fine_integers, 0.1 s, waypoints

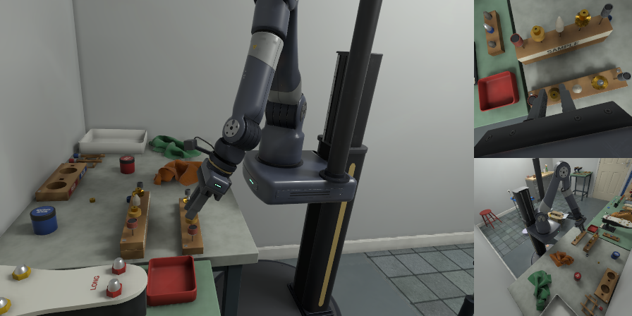R 378 248 875, 49 -2 -87, 0 -100 2, 26. Base. Camera 430 864 1242, -23 -91 -35, -97 22 8
37750,24844,87544,30216,111,7907,2626,0,0,0

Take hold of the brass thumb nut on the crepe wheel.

37727,24716,87512,30430,687,6997,2626,3,41,-4
